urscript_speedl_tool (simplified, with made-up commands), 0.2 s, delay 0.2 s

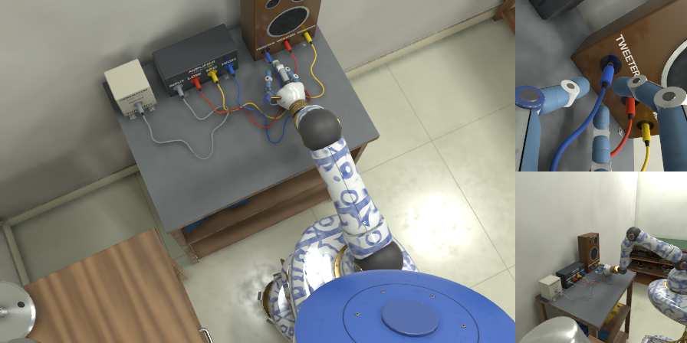R 60 1525 775, -42 20 89, 74 -49 46, 27, tips 0 -22 146, 18 11 146, -19 11 146. Base. Camera 1570, 0 96 29, 100 0 0

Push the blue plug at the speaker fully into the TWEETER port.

speedl(in_tool([0.000, 0.000, 0.004, 0.00, 0.00, 0.00]), a=5)
rq_move(227)
set_thumb([0.000, 0.010, 0.000])
set_index([-0.008, -0.006, 0.001])
set_middle([0.008, -0.004, 0.000])
set_base([0.000, 0.000, 0.00])
